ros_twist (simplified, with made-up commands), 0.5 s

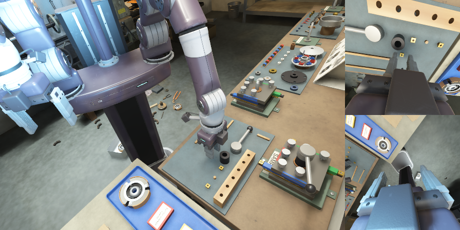R 330 -208 329, 0 0 -100, -34 -94 0, 94. L 449 179 56, -1 0 -100, 36 -93 -1, 29. Base. Camera 790 -48 613, -71 23 -67, 45 88 -16

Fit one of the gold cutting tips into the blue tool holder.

right_twist: {linear: {x: 0.000, y: 0.000, z: 0.000}, angular: {x: 0.00, y: 0.00, z: 0.00}}
right_gripper: {position: 0.094}
left_twist: {linear: {x: -0.001, y: 0.002, z: -0.053}, angular: {x: 0.00, y: 0.00, z: 0.00}}
left_gripper: {position: 0.029}
cmd_vel: {linear: {x: 0.000, y: 0.000}, angular: {z: 0.000}}
